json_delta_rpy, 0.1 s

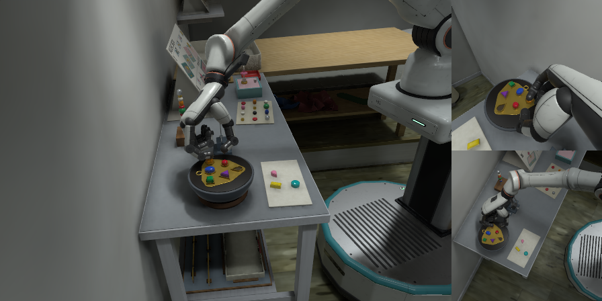R 774 36 82, -13 50 -86, 98 18 -5, 10, tips 24 43 154, 26 87 153, 9 61 105, -14 58 93, -30 55 85. Base. Camera 961 698 540, -25 -80 -54, -94 34 -7

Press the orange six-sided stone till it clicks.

{"arm": {"position": {"x": -2.7, "y": -0.6, "z": 8.0}, "grip": 0.06, "thumb": {"thumb_x": 0.0, "thumb_y": 2.2, "thumb_z": -1.0}, "index": {"index_x": -0.1, "index_y": -2.7, "index_z": -1.4}, "middle": {"middle_x": 0.1, "middle_y": -0.1, "middle_z": -2.3}, "ring": {"ring_x": 0.1, "ring_y": -0.3, "ring_z": -1.7}, "little": {"little_x": 0.7, "little_y": 1.0, "little_z": -2.1}}}
